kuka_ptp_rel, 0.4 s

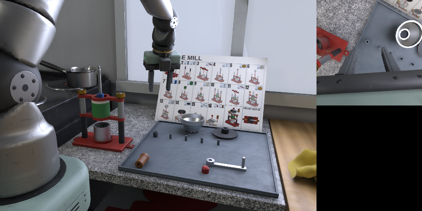R joints 9 30 -7 103 21 40 119, 580 -96 190, 20 13 -97, 52 -85 -1, 49. Torso joints 564. Camera -289 -352 414, 91 27 -30, 29 -96 1

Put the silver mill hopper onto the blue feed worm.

PTP_REL {A1 14.30, A2 10.87, A3 8.80, A4 -13.56, A5 5.84, A6 3.22, A7 -19.20}
